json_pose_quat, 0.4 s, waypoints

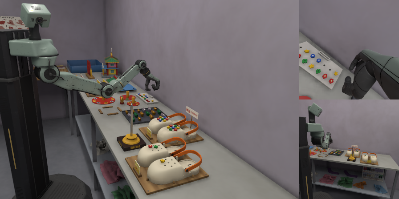R 632 577 116, -1 -1 -100, 81 58 -1, 14, tips 22 33 129, 23 79 131, 8 53 89, -14 49 79. Base. Camera 836 -1219 667, -12 94 -33, 99 14 4
{"arm": {"position": [0.632, 0.577, 0.116], "rotation": [0.001, -0.456, -0.890, 0.006], "gripper": 0.014, "thumb": [0.022, 0.033, 0.129], "index": [0.023, 0.079, 0.131], "middle": [0.008, 0.053, 0.089], "ring": [-0.014, 0.049, 0.079]}, "base": [0.000, 0.000, 0.000]}

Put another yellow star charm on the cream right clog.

{"arm": {"position": [0.638, 0.608, 0.049], "rotation": [-0.004, -0.481, -0.877, 0.000], "thumb": [0.023, 0.034, 0.129]}, "base": [0.000, 0.000, 0.001]}
